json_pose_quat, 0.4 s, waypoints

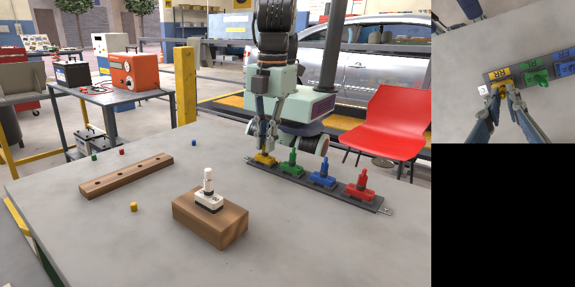R 393 189 944, 0 0 -100, 3 100 0, 14. Base. Camera 917 512 1201, -67 -63 -39, -68 73 -1
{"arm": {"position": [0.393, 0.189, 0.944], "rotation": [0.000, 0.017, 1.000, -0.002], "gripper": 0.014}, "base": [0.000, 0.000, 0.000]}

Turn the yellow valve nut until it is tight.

{"arm": {"position": [0.393, 0.190, 0.944], "rotation": [0.000, 0.079, 0.997, -0.002], "gripper": 0.000}}
